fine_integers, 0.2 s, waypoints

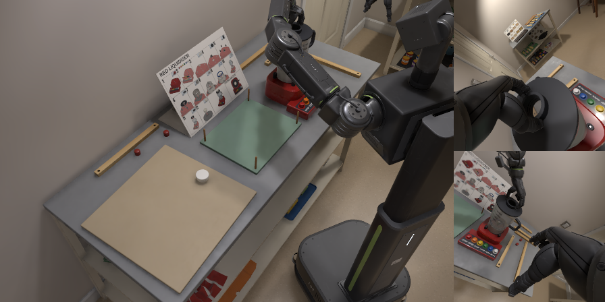R 451 -155 1285, 0 0 -100, 94 35 0, 81, tips 13 -10 103, 18 88 105, 3 90 105, -11 90 102, -24 88 86. L 643 70 1181, 0 1 -100, -44 90 1, 48, tips 13 -10 104, 21 -71 105, 5 -70 105, -9 -36 47, -18 -35 42. Base. Camera -588 881 2051, 62 -25 -74, -40 -92 -1
45139,-15485,128458,-17941,-25759,-12,8060,1261,-1045,10326,1755,8778,10469,331,8966,10526,-1050,9021,10209,-2367,8789,8574,64330,7031,118068,-7135,30588,107,4777,1262,-1022,10438,2088,-7086,10522,529,-7032,10531,-854,-3569,4721,-1832,-3537,4244,0,0,0

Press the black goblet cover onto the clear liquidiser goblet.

44910,-15458,128544,-17949,-25773,-29,8060,1252,-1034,10329,1756,8879,10465,330,8961,10529,-1056,8989,10218,-2367,8783,8577,64000,7096,118603,-10275,29625,35,3289,1551,-4132,9644,1818,-5460,10264,511,-5503,10134,-887,-3506,4713,-1801,-3539,4231,-9,11,0
